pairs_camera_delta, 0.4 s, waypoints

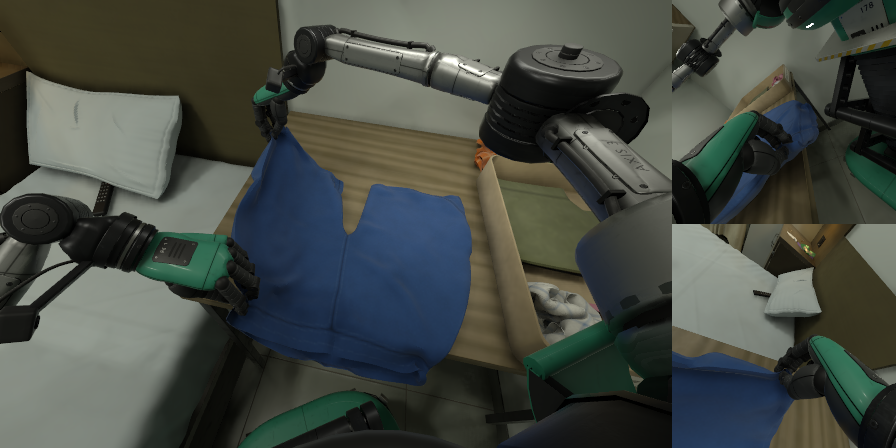R -138 -199 594, -5 63 78, -89 -39 25, 0, tips 14 50 120, 24 57 126, 4 59 126, -12 51 122, -28 53 109. L -145 114 384, 26 62 74, -97 13 23, 0, tips 14 -52 119, 27 -55 125, 4 -59 126, -13 -51 122, -27 -53 110. Base. Head -20 43. Camera 1266, 5 -63 -78

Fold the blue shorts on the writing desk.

R: position x=+61 y=-21 z=-41 rotation rx=-0.1 ry=-1.7 rz=-2.0 thumb thumb_x=+6 thumb_y=+22 thumb_z=-13 index index_x=-4 index_y=-20 index_z=-9 middle middle_x=+0 middle_y=-13 middle_z=-6 ring ring_x=+0 ring_y=+1 ring_z=+0 little little_x=+0 little_y=+0 little_z=+0 | L: position x=+43 y=-14 z=-28 rotation rx=+0.1 ry=-2.7 rz=+0.7 thumb thumb_x=+6 thumb_y=-22 thumb_z=-14 index index_x=-7 index_y=+18 index_z=-10 middle middle_x=+0 middle_y=+12 middle_z=-6 ring ring_x=+0 ring_y=+0 ring_z=+0 little little_x=+0 little_y=+0 little_z=+0 | base forward=+0 left=+0 turn_left=+0.0 | head pan=+0.1 tilt=+0.0
